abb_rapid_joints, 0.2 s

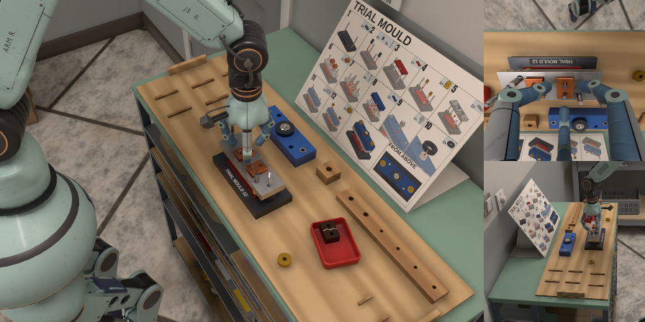R joints 43 21 109 8 45 -88, 319 -315 101, -1 1 -100, 78 63 -1, 47, tips 0 -31 146, 29 17 147, -27 15 146. Torso joints 267. Base. Camera -225 -749 848, 51 42 -75, 62 -79 -2
MoveAbsJ [43.5,21.2,109.1,7.7,44.7,-87.8], vmax, fine, tool0;
g_MoveTo 47.3;
Set_thumb [0.0,-31.3,146.4];
Set_index [28.6,16.5,146.9];
Set_middle [-26.6,15.2,146.2];
Set_torso [266.7];
Set_base [0.0,0.0,0.0];

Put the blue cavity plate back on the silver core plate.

MoveAbsJ [43.6,18.4,107.2,7.2,49.4,-83.6], vmax, fine, tool0;
g_MoveTo 85.6;
Set_thumb [0.0,-53.4,146.4];
Set_index [46.4,26.7,145.9];
Set_middle [-46.5,27.0,146.3];
Set_base [-0.1,0.2,0.0];
